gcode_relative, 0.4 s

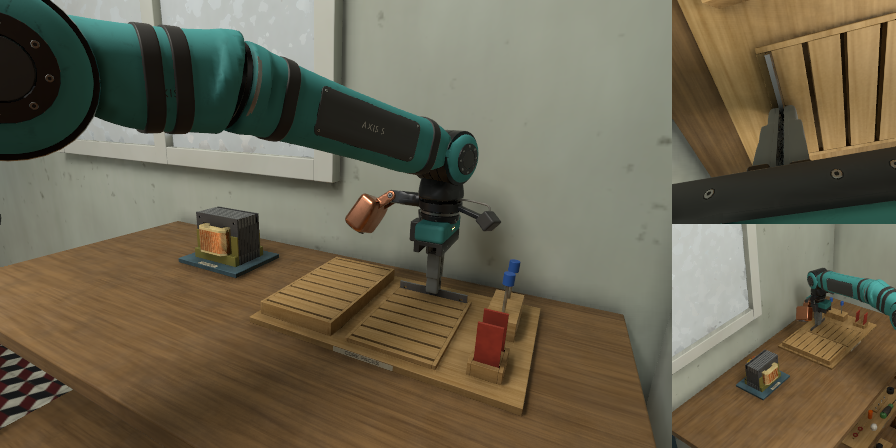R 652 -611 36, 0 0 -100, -92 40 0, 3. Camera -12 -509 324, 96 10 -27, 11 -99 1

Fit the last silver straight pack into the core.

G91 G1 X5.6 Y13.4 Z43.3 A0.0 B0.0 C0.0 S0.0
